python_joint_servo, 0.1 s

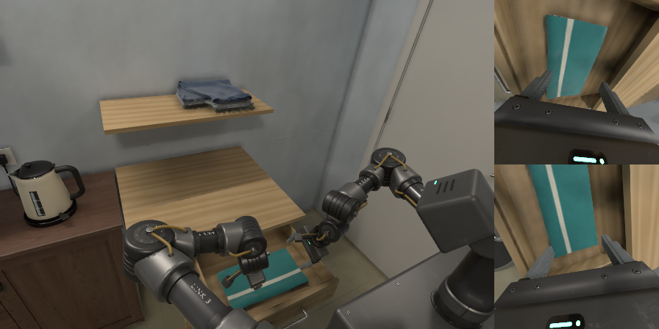R joints 96 17 -106 127 -70 -29 -76, 466 -74 849, 37 21 -90, 92 0 38, 90. L joints 92 28 -101 130 -70 -29 96, 466 114 849, 37 -25 -90, 93 0 38, 90. Torso joints 659. Base. Camera 6 422 1623, 73 -41 -54, -45 -89 7
right.servo_j([1.677, 0.305, -1.847, 2.214, -1.217, -0.498, -1.327])
right.gripper.move(0.090)
left.servo_j([1.603, 0.480, -1.760, 2.268, -1.228, -0.509, 1.668])
left.gripper.move(0.090)
torso.move(0.659)
base.move(0.000, 0.000, 0.000)

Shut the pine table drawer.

right.servo_j([1.739, 0.304, -1.841, 2.234, -1.214, -0.441, -1.297])
left.servo_j([1.687, 0.474, -1.784, 2.287, -1.210, -0.449, 1.705])
